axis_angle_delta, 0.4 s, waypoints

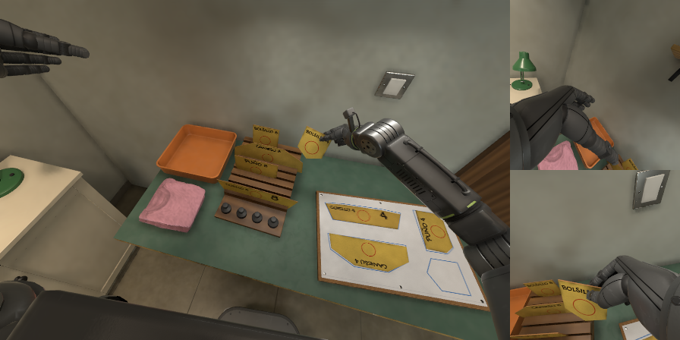R 637 -132 1110, 23 71 -67, 86 -47 -21, 0, tips 11 34 104, 18 43 106, 2 42 105, -8 36 47, -18 35 43. L 402 325 1436, 76 -45 -46, -45 -89 11, 81, tips 13 10 103, 18 -89 104, 3 -89 105, -11 -90 102, -24 -88 86. Base. Camera 127 11 1558, 61 9 -79, 15 -99 0

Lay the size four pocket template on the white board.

right position: -6.7 -10.7 -2.9; rotation: 0.42 0.64 -0.65 19.1; thumb: 0.3 2.2 -1.0; index: -0.2 -1.2 -0.5; middle: 0.2 -0.8 -0.5; ring: 0.0 -0.1 0.0; little: 0.0 0.0 0.0
left position: 0.1 0.1 0.0; rotation: 0.63 -0.37 0.68 0.1
base: 0.0 0.0 0.0
